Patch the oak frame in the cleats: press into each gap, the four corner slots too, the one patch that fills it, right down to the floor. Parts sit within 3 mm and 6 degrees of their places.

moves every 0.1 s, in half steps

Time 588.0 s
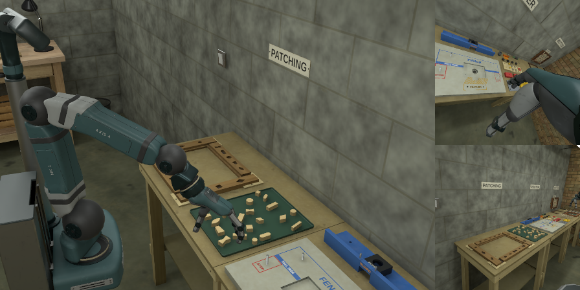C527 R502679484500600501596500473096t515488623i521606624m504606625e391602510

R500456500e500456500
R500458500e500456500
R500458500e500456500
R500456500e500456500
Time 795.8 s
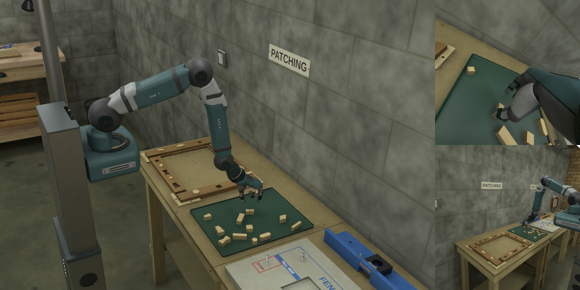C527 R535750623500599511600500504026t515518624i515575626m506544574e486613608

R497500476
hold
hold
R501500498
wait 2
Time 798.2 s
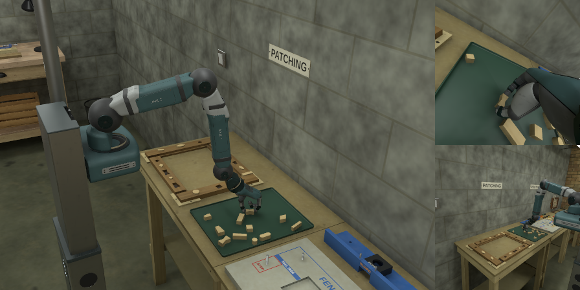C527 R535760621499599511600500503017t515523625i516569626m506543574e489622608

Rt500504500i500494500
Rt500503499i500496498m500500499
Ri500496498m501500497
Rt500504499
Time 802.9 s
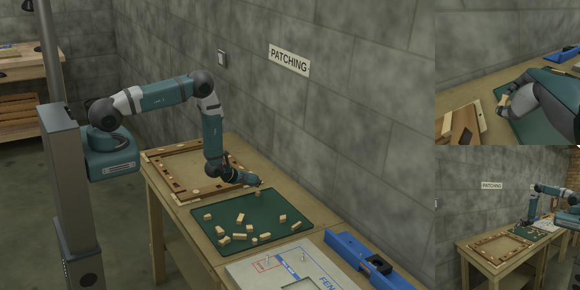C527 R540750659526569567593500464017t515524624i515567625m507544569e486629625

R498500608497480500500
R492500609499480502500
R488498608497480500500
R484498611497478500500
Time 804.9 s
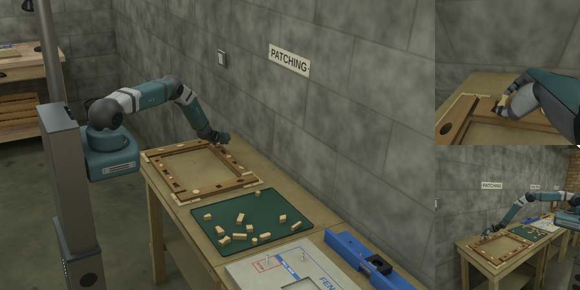C527 R505753754483575564597500526017t515524624i515567625m507544569e456647664

R500506500
R500502500
hold
hold
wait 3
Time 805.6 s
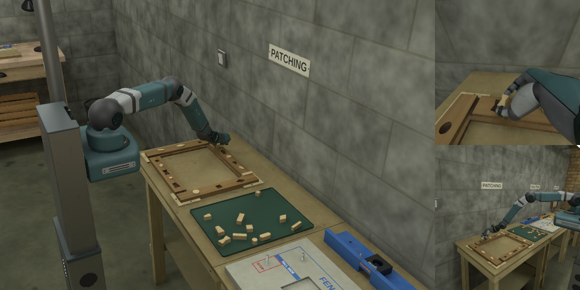C527 R505753754483575564597500526017t515524624i515567625m507544569e456648664

R498504510500498500500
R493508520498496499500
R491512523
R493510520498496499500
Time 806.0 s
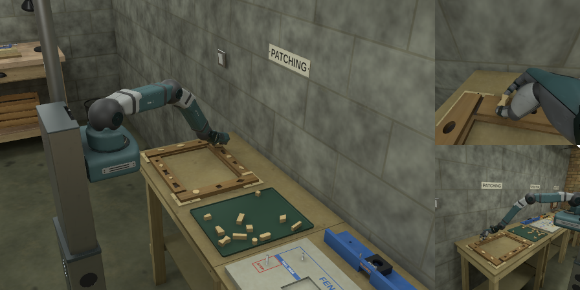C527 R503755758482575563596500528017t515524624i515567625m507544569e455651665

R498510510
R502506504500500500500
R502504501
R498504499
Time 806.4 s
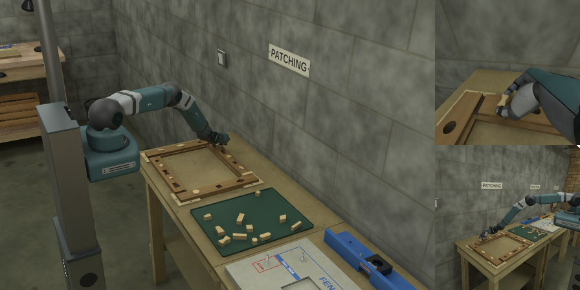C527 R503756759481576563596500529017t515524624i515567625m507544569e454654665

R498502499
R501502498
hold
hold
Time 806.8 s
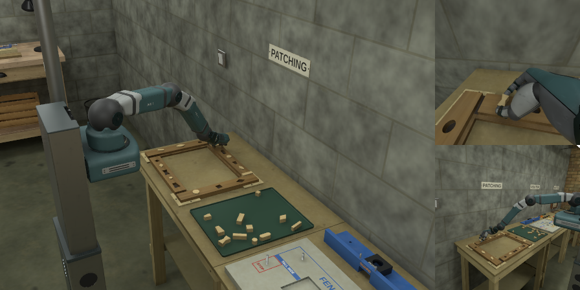C527 R503757759481576563596500529017t515524624i515567625m507544569e454654665

R500500500
hold
hold
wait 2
R500502500
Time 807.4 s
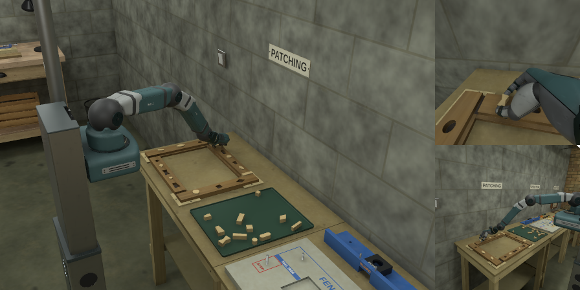C527 R503757759481576563596500529017t515524624i515567625m507544569e454654665

R500504500
R500504500
hold
hold
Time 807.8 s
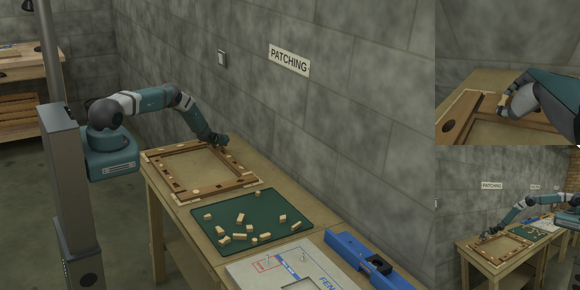C527 R503758759481576563596500529017t515524624i515567625m507544569e454655665

hold
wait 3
Rt499502500i500498500
Rt501500500i500499500
Rt500498500i500502500
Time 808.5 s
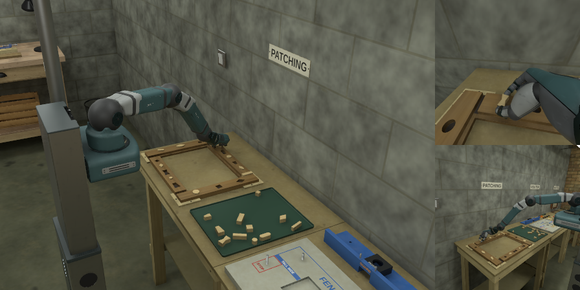C527 R503758759481576563596500529017t515524624i515568625m507544569e454655665

Rt500495500i500504500
Rt499493500i500508500m500500501
Rt499492500i500507500m500500502
Rt499495500m500500504
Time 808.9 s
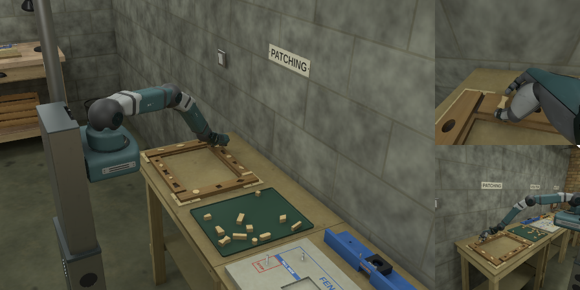C527 R503758759481576563596500529028t515516624i515576625m507544570e454655665

Rt500499500m500500504
Rt500501500
hold
Rt500501500
hold
R500496500
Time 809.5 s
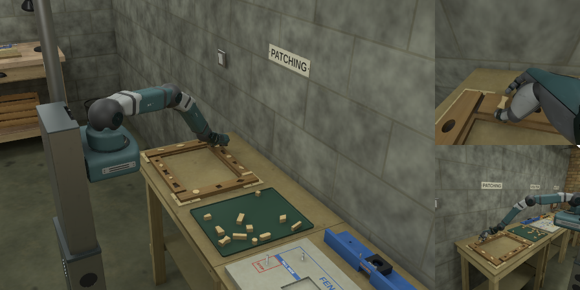C527 R503758759481576563596500529028t515516624i515576625m507544574e454655665

R500488500
R496480499
R489478495
R476484493500498500500
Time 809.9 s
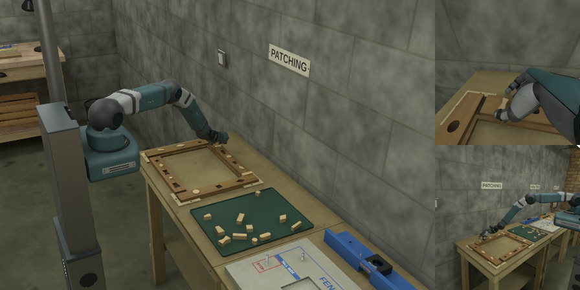C527 R502754758481576563596500529028t515517624i515576625m507544574e454651665

R461492490500496500500
R461502490500496500500
R477512494
R493516500
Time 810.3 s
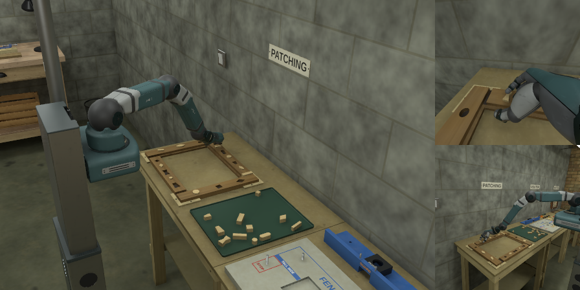C527 R496754756480575562595500531028t515517624i515576625m507544574e453647667

R499516502
R500512500
hold
hold
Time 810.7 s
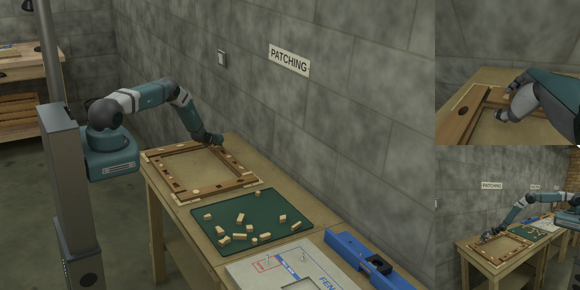C527 R496756757480575563595500531028t515517624i516576625m507544574e453649667

hold
R503488495t500505500i499496500
R508470489497502500500
R526464467496504499500t500505500i500495500
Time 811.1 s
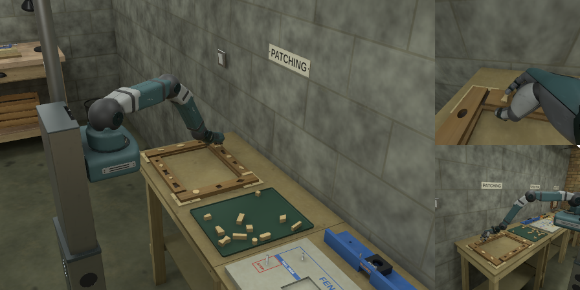C527 R497753755480576562595500530023t515520625i515573625m507544574e453646666

R546470442494508498500t500501500i500499500
R563484417492510497500t500504499i500496499m500500499
R570492403491512499500t500502500i500498500m500500501
R570498393490514498500t500503500i500497500m500500499
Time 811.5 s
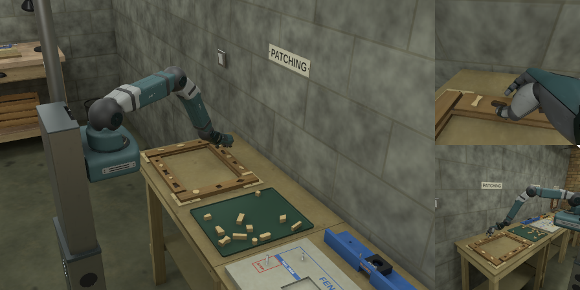C527 R508750740485579560597500524018t515523624i515570625m507543573e460637661

R565500389490514498500t500502500i500498500m500500498
R561500389491514499500m499500500
R556500388491514499500t500499500i500501500
R553500386491514499500t500499500m500500502
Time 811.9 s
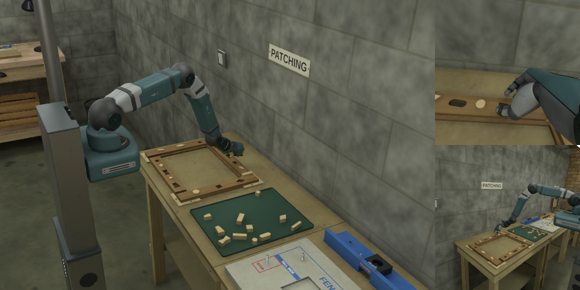C527 R522750715493583555599500513017t515524624i515569625m506543573e468630653

R547498387490512500500
R541500385490512500500
R536498386491512499500
R530500384491512499500
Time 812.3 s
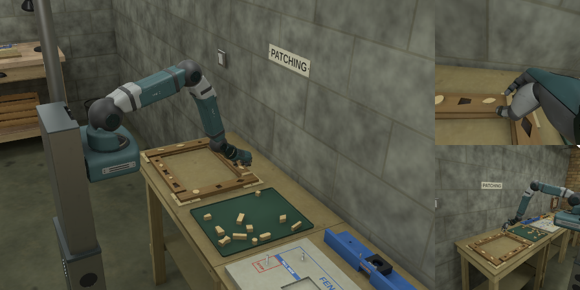C527 R530750691498587550600500504018t515524624i515570625m506543574e475625643

R526498386490514500500
R521500386492514501500
R517500388492514501500
R512500389490512500500
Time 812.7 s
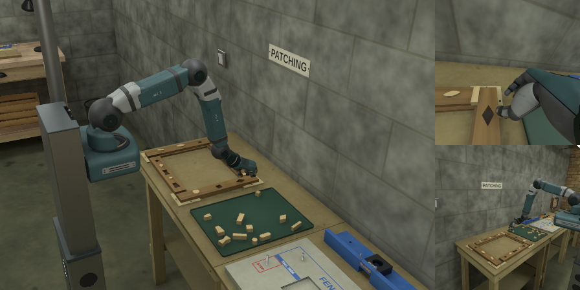C527 R534750668502589545600500494018t515524624i515570625m506543574e480621632

R507500388490512500500
R502500389493512500500
R497500393492512501500
R493498395492512501500
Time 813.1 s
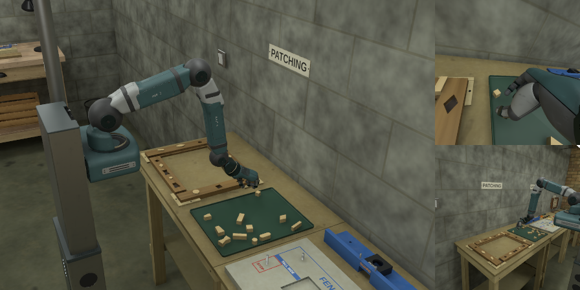C527 R534750646506592539599500486018t515524624i515570625m506543574e484617621

R490500395492512501500
R483500398492514501500
R481500401493514503500
R477500404493512503500
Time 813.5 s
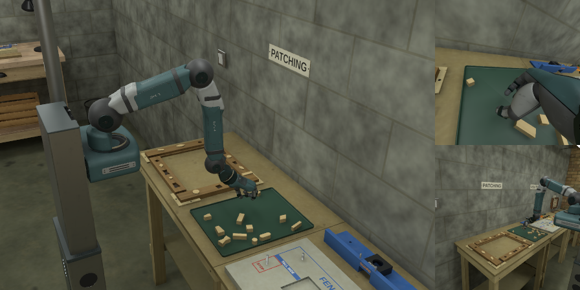C527 R531750626508594534597500477018t515524624i515570625m506543574e486614610

R474502404492512501500
R469504408492512501500
R469504418494512501500
R475502438494508501500
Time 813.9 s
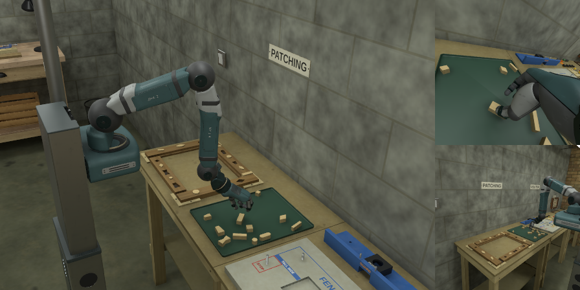C527 R525750608510595529595500469018t515524624i515570625m506543574e488613600

R484500460496506502500
R492500480
hold
R500500497
hold
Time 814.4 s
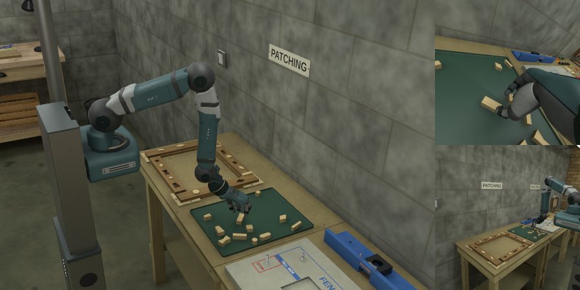C527 R523750604509596528594500467018t515524624i515570625m506543574e488613596

hold
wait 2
R503502509500498500500
R505506518500496500500
R506516523500494500500
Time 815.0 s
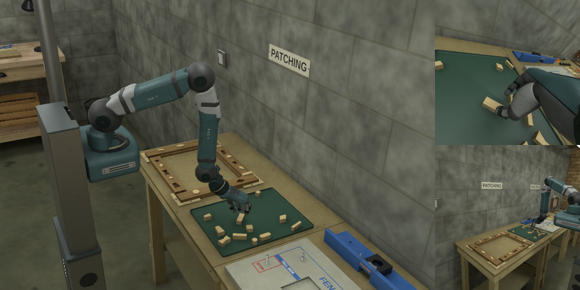C527 R524751605509596528595500468018t515524624i515570625m506543574e488613597

R507526522500494500500
R504534515
R501536506
R499530502
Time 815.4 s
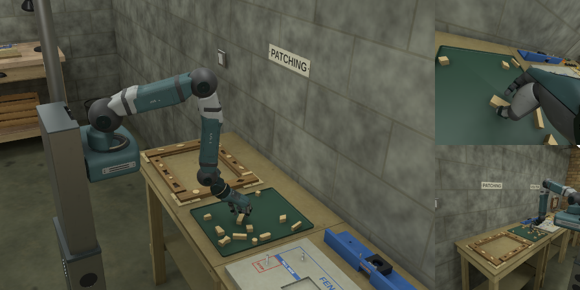C527 R525756609508596528596500471018t515524624i515570625m506543574e490620599

R500520500
R500510500
hold
hold
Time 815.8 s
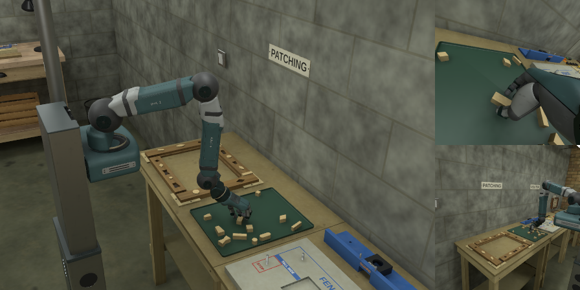C527 R525760609508596528596500471018t515524624i515570625m506543574e491623599

hold
Rt500504500i500496500
hold
Rt500504500i500496500
Rt500504500i500496500
Ri500496500
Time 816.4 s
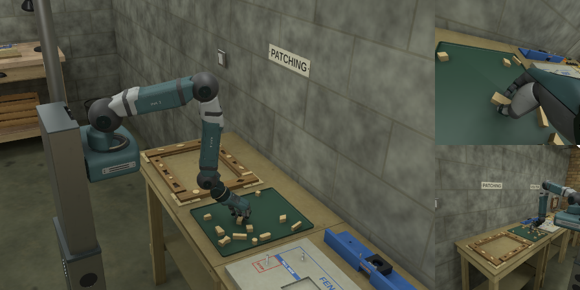C527 R525760609508596528596500471010t515529624i515565625m506543574e491622599

Rt500504500i500496500
Ri500496500
Rt499500500i500499500
Rt500502499i500497499m500500498
Rt500503499m500500497
Rt501505499i501495499m500500497
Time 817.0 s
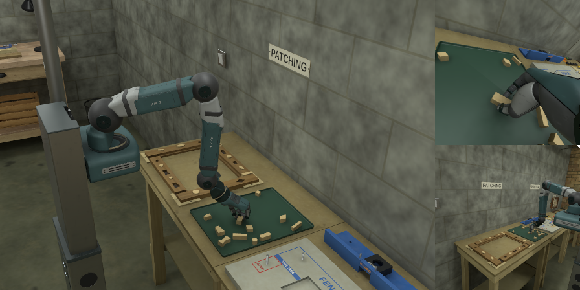C527 R525760609508596528596500471008t515530624i515563625m507544572e491622599

Rm500500497
Rm500500497
Rt500504499i500496499
hold
hold
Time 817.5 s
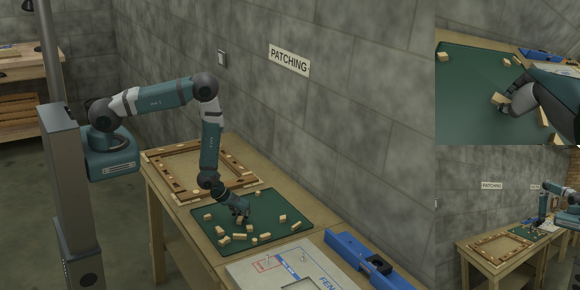C527 R525760609508596528596500471007t515530624i515562625m507544569e491622599

R500500500497496500500
R502500501492490501500
R503500502486484502500
R502500504483478503500
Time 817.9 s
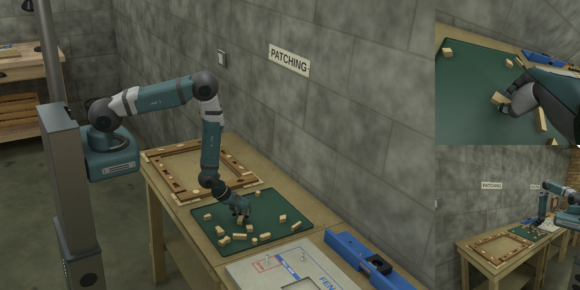C527 R525760609505597522598500479007t515531624i515562625m507544569e490622600

R502500504481472503500
R501500506478470504500
R501500506477470501500
R499500504478470500500
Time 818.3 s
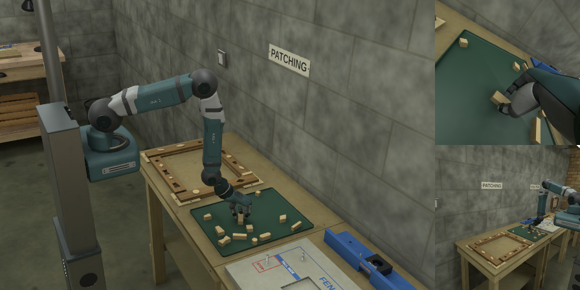C527 R525760609501600507600499500007t515531624i515562625m507544569e490620601

R499500504478468500500
R499500504478468500500
R499502504480470498500
R499502504479470495500
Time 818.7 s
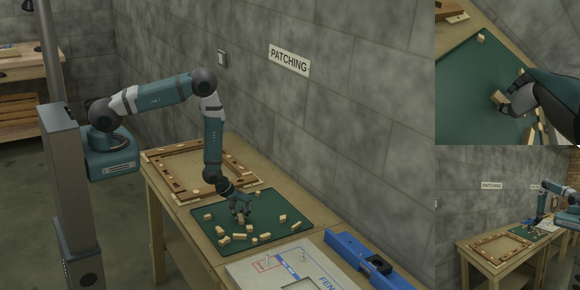C527 R525760610502600492598500522007t515531624i515562625m507544569e489620603

R499502504479470495500
R498502503480470493500
R497502505479470492500
R497502505478468490500
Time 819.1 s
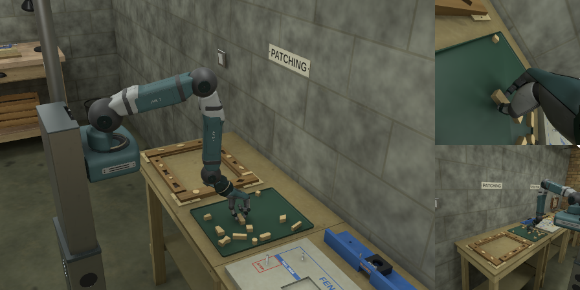C527 R525760610510597479590500543007t515531624i515562625m507544569e489620604

R497502505479470488500
R495502504479470488500
R495502504478470487500
R496502502479472485500
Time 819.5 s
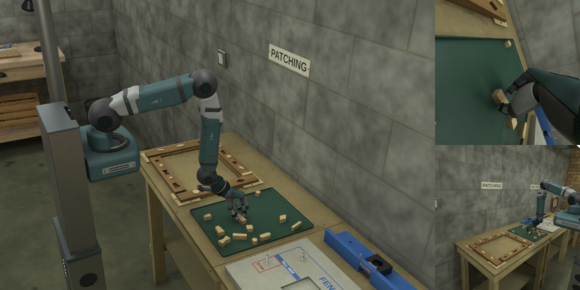C527 R525760610525591468579500561007t515530624i515562625m507544569e490622606

R494502501480474484500
R494502501481476482500
R496502502484480484500
R499502502490488490500
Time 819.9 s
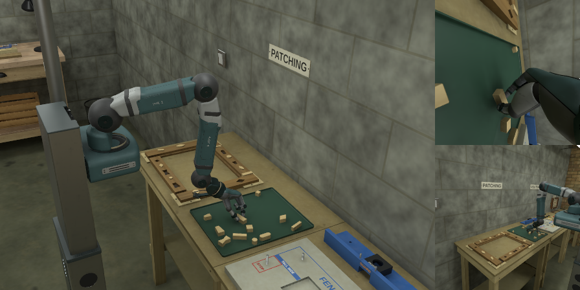C527 R524760610540583462569500573007t515530624i515562625m507544569e490626608

R500494500495494494500
R500486500
R500476500
R500470500
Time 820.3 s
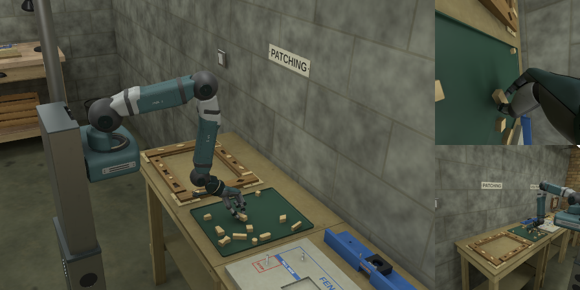C527 R524757610543582461567500574007t515530624i515562625m507544569e490624608

R500478500
hold
hold
hold
R498510499
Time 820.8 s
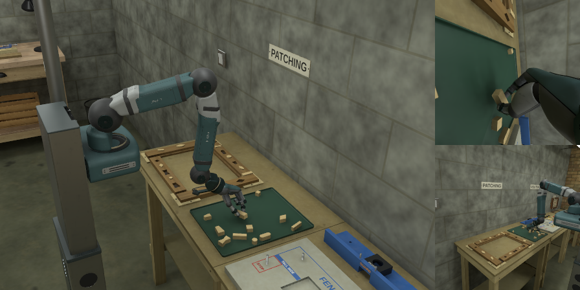C527 R524755610542582461567500574007t515530624i515562625m507544569e489621608

R498520499502502501500
R500526500
R502524501
R500518500
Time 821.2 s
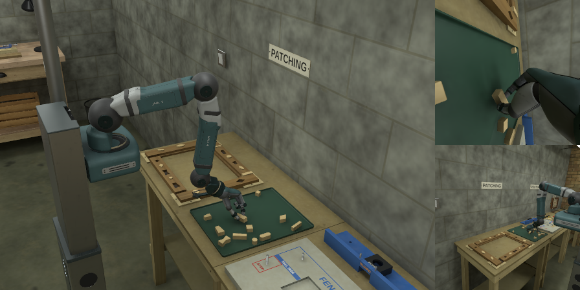C527 R524759610542582462568500573007t515530624i515562625m507544569e490626608

R500510500
hold
R500500500
R500492500
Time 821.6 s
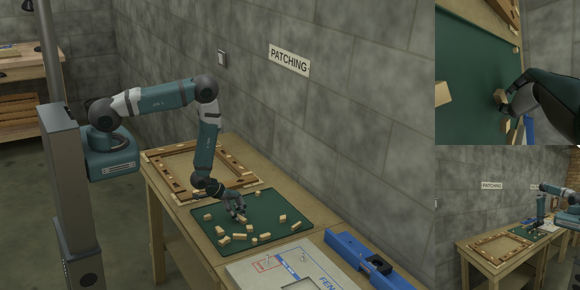C527 R524761610542582462568500573007t515531624i515562625m507544569e491627608

R500482500
R500474500
R500472500
R500482500
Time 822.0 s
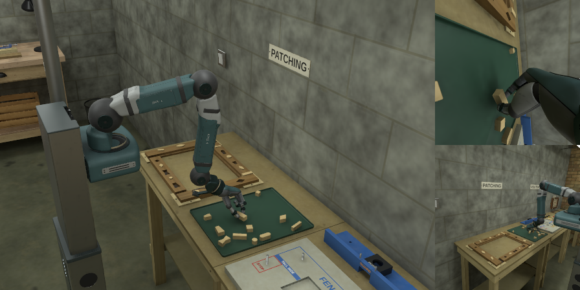C527 R524756610542582462568500573007t515531624i515562625m507544569e490623608

hold
hold
R500484514500496500500
R498470530500492500500
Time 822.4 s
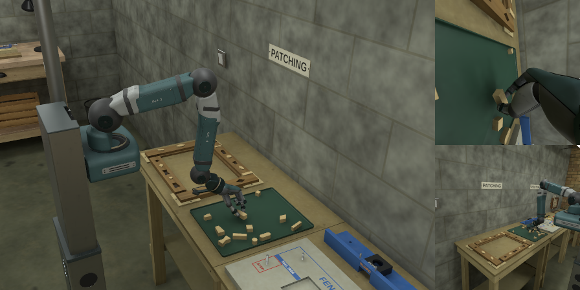C527 R524755611542582462567500574007t515530624i515562625m507544569e489621609

R498470559502486501500
R495482584500480503500
R490490602500476503500
R483496608502476501500
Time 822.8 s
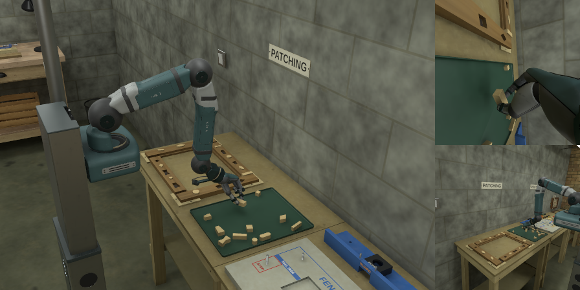C527 R523750627545583467558501582007t515530624i515562625m507544569e485616618

R477498610502476501500
R472500610502474501500
R467500611502474501500
R461500609502474501500
